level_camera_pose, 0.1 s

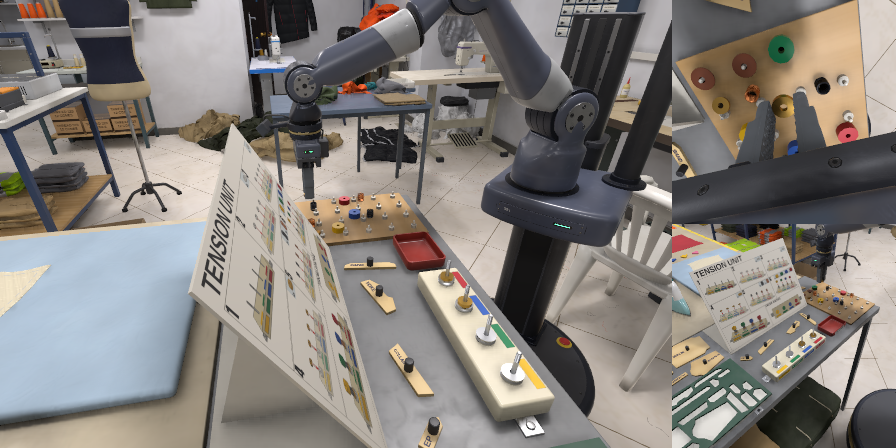R -66 339 738, 0 100 0, -17 0 99, 20. Base. Camera 419, -1 50 87, 100 2 0
R484585435500600500483500599020 B500500500

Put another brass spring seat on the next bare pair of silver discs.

R491583424500600500483500599014
